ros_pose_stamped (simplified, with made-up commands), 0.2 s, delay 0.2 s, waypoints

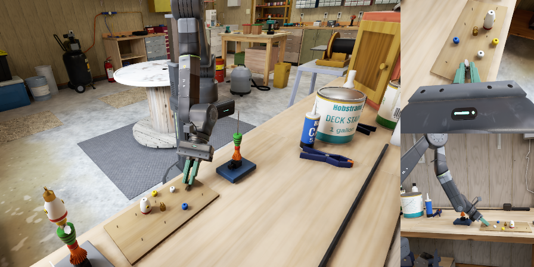R 536 -405 31, 40 -59 -70, -82 -57 0, 12. Camera 1022 -670 495, -74 48 -48, 56 82 -4
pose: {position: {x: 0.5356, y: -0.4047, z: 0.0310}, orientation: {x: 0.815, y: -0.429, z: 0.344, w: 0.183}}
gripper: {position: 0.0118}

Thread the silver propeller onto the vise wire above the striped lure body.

pose: {position: {x: 0.5356, y: -0.4047, z: 0.0710}, orientation: {x: 0.815, y: -0.428, z: 0.343, w: 0.184}}
gripper: {position: 0.0079}
